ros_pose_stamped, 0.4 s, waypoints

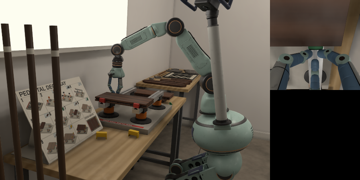R 498 126 152, 0 1 -100, 85 -52 0, 13, tips 0 -15 147, 13 7 147, -13 7 146. Base. Camera -104 1478 499, 33 -92 -22, -94 -35 5
pose: {position: {x: 0.4982, y: 0.1265, z: 0.1521}, orientation: {x: -0.873, y: -0.488, z: -0.002, w: 0.002}}
gripper: {position: 0.0131}
thumb: {thumb_x: 0.0000, thumb_y: -0.0147, thumb_z: 0.1471}
index: {index_x: 0.0127, index_y: 0.0069, index_z: 0.1471}
middle: {middle_x: -0.0125, middle_y: 0.0072, middle_z: 0.1461}
base: {forward: 0.0000, left: 0.0000, turn_left: 0.000}

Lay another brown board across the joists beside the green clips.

pose: {position: {x: 0.4890, y: 0.0948, z: 0.1800}, orientation: {x: -0.864, y: -0.503, z: 0.009, w: 0.008}}
gripper: {position: 0.0138}
thumb: {thumb_x: 0.0000, thumb_y: -0.0154, thumb_z: 0.1467}
index: {index_x: 0.0127, index_y: 0.0076, index_z: 0.1464}
middle: {middle_x: -0.0121, middle_y: 0.0068, middle_z: 0.1461}
base: {forward: 0.0000, left: 0.0002, turn_left: 0.000}
